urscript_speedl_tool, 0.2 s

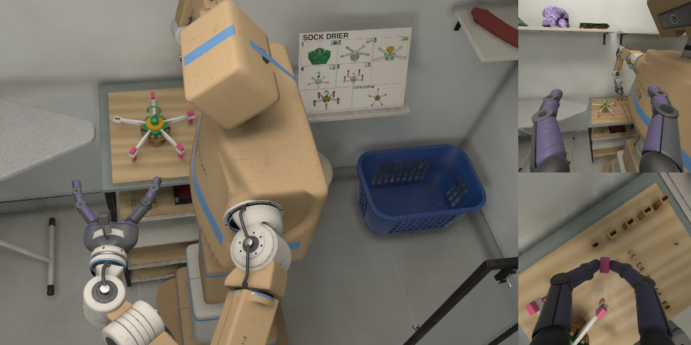R -47 1406 1347, 17 91 37, 90 1 -43, 9, tips 0 -13 145, 0 12 146. L -183 896 577, -7 7 100, 100 -6 7, 126, tips 0 75 146, 0 -74 147. Base. Camera 1567, 8 82 57, 100 -9 0

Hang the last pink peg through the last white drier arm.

speedl(in_tool([-0.096, -0.094, -0.076, 0.27, 0.00, -0.63]), a=5) # right
rq_move(255) # right
set_thumb([0.000, 0.000, 0.000]) # right
set_index([0.000, 0.000, 0.000]) # right
speedl(in_tool([0.000, 0.000, 0.000, 0.00, 0.00, 0.00]), a=5) # left
rq_move(0) # left
set_thumb([0.000, 0.000, 0.000]) # left
set_index([0.000, 0.000, 0.000]) # left
set_base([0.000, 0.000, 0.00])
